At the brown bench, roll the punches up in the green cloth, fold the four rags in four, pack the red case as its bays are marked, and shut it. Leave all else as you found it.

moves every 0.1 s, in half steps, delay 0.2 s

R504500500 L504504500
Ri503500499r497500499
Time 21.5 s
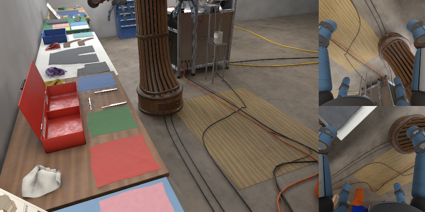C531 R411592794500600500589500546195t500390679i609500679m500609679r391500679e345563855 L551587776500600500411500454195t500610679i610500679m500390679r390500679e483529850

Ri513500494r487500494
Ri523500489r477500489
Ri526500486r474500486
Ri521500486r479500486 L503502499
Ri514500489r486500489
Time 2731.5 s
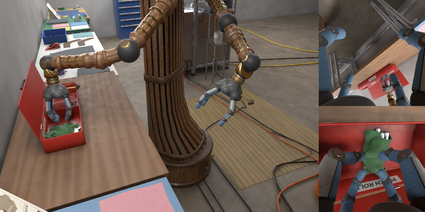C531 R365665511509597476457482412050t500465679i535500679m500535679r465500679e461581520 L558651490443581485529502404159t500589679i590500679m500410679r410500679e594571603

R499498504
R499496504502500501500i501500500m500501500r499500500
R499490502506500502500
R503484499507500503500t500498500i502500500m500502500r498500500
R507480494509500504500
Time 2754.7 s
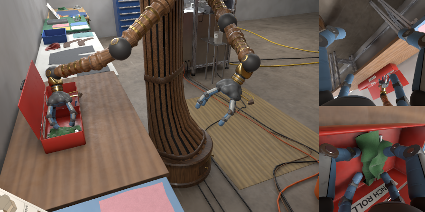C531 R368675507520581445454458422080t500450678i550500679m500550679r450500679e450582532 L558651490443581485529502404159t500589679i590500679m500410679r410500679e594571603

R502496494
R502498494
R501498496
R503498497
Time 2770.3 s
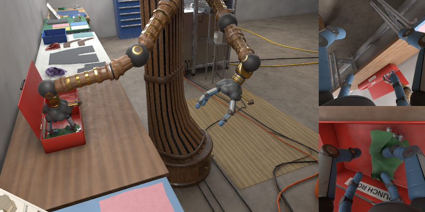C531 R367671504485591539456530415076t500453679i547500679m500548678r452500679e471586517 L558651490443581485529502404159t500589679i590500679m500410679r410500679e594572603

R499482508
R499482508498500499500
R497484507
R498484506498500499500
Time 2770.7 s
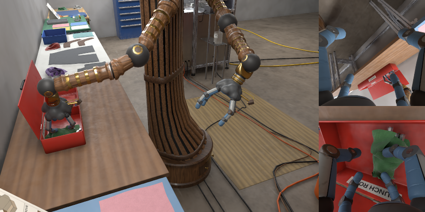C531 R367669504485591539456530415076t500453679i547500679m500548678r452500679e472586516 L558651490443581485529502404159t500589679i590500679m500410679r410500679e595572603

R501482503496500499500
R504478500494500498500
R507476498493502497500
R506476496493500497500e500484487
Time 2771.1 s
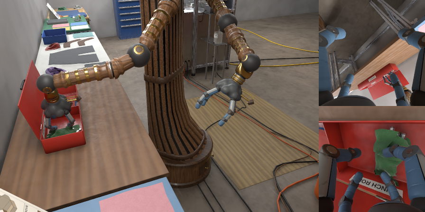C531 R367666505486592537456528414075t500453679i547500679m500547678r452500679e473585515 L558651490443581485529502404159t500589679i590500679m500410679r410500679e594572603

R506478496494500498500
R506478496495500496500
R504478495493500495500
R504476495494500498500t500498500i502500500m500502500r498500500
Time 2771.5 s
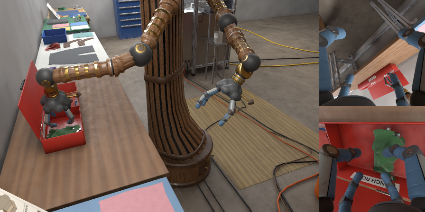C531 R368661503487594533457524413075t500453679i547500679m500547678r452500679e476583513 L558651490443581485529502404159t500589679i590500679m500410679r410500679e594571603

R510478491497500501500
R514482484499498504500t500497500i503500500m500503500r497500500
R515484482498498506500
R515484482498498506500t500497500i503500500m500503500r497500500
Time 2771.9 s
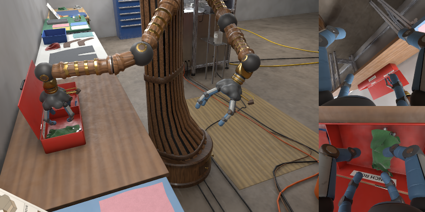C531 R370657501489595529457522412078t500451679i549500679m500549678r451500679e477582511 L558651490443581485529502404159t500589679i590500679m500410679r410500679e594571603

R514482484500500506500
R515484482500498504500t500498500i503500500m500503500r497500500
R515484482499498504500
R515484482498498506500t500497500i503500500m500503500r497500500
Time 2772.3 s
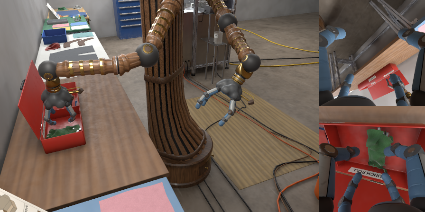C531 R373653496484595528457519412084t500448679i552500679m500552679r448500679e484583509 L558651490443581485529502404159t500589679i590500679m500410679r410500679e594571603

R514482484500498506500
R515484482500498504500t500497500i503500500m500503500r498500500
R513484483499498504500r498500500e517494489
R515484482498498506500t500498500i503500500m500503500r497500500
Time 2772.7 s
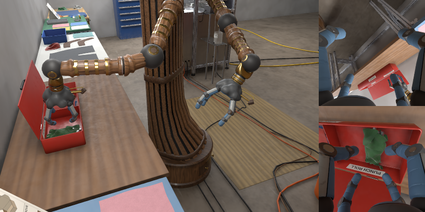C531 R376650492480594527458517411089t500446679i554500679m500554679r446500679e489584507 L558651490443581485529502404159t500589679i590500679m500410679r410500679e594571603

R515482482t500498500
R515482482500498504500t500498500i503500500m500503500r497500500
R513484483500498506500t500498500
R513486483
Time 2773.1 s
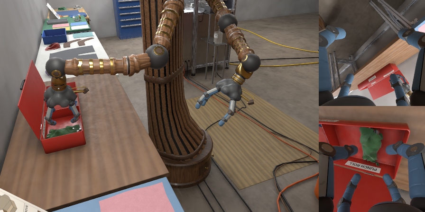C531 R379646487476593526459514410095t500443679i557500679m500557679r442500679e494584505 L558651490443581485529502404159t500589679i590500679m500410679r410500679e595572603

R508490490499500504500t500499500
R503494499499500502500
hold
hold
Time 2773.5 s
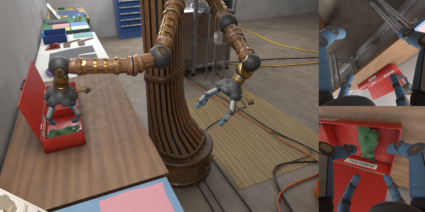C531 R382644483472593526459513410099t500441679i559500679m500559679r441500679e498585505 L558651490443581485529502404159t500589679i590500679m500410679r410500679e595572603

R496482511494498504500
R490462520488496510500
R490454526484496513500
R490456526483496511500
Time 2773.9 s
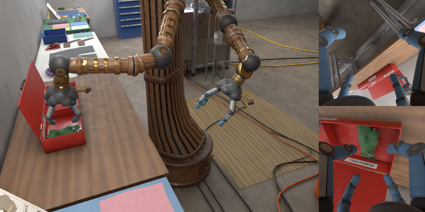C531 R382643483472593525459512410099t500441679i559500679m500559679r441500679e499585505 L558651490443581485529502404159t500589679i590500679m500410679r410500679e595572603

R489456524485496511500e519504501
R487458523485496511500e519504501
R488458521485496511500e516506502
R485458522485496511500
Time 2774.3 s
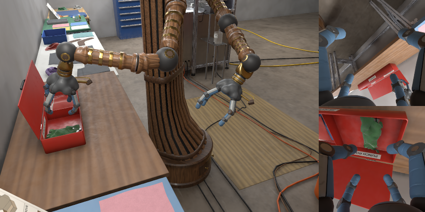C531 R379632488462592512462496408099t500441679i559500679m500559679r441500679e505588506 L558651490443581485529502404159t500589679i590500679m500410679r410500679e595572603

R477458521486496510500
R467460524485498505500i499500500r501500500
R463460525485500505500t500504500i494500499m500495500r506500499
R462460522485500505500t500502500i498500500m500498500r502500500
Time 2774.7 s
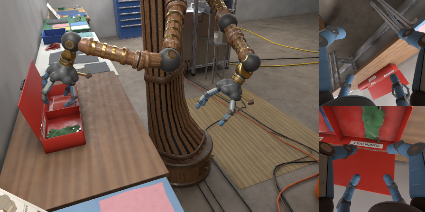C531 R376623492454589500466482408099t500441679i559500679m500559679r441500679e507589506 L558651490443581485529502404159t500589679i590500679m500410679r410500679e594572603

R463460520483500504500t500503499i496500499m500496499r504500499
R462460522483500504500t500501500i501500500m500500501r499500500e469476491
R462460522485498505500t500500501m500500501
R462464522486498503500
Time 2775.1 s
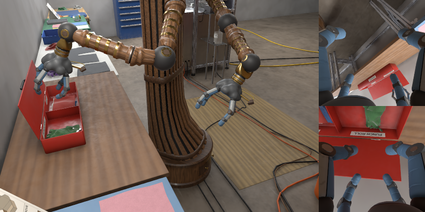C531 R367615495451587490467471410093t500443679i556500679m500556678r444500679e501586505 L558651490443581485529502404159t500589679i590500679m500410679r410500679e594572603

R458478516t500499500
R452492510497500501500
R447498504
R447498506
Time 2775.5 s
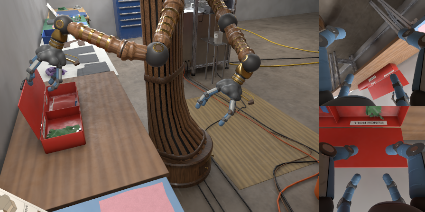C531 R359608499450584481469462413094t500443679i557500679m500557679r443500679e492581504 L558651490443581485529502404159t500589679i590500679m500410679r410500679e594571603

R450498507e458480504
R450498507e460480504
R449498505e459482508
R453498506e460484509
